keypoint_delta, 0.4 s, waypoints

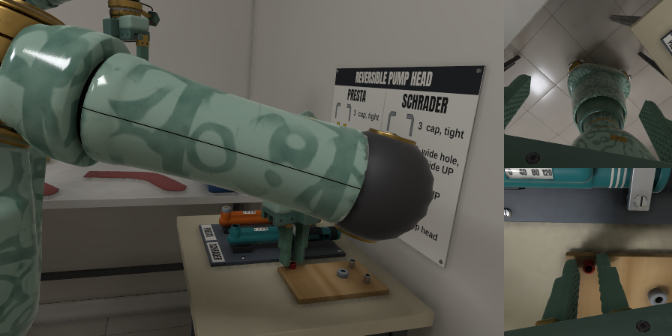R 88 299 590, 0 100 0, 87 0 49, 19. L -279 10 846, 0 100 0, 76 0 -66, 110. Base. Camera 330, 1 24 97, 100 -6 0

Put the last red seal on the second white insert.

R500504500501499501501499501 L500500500 B500500500
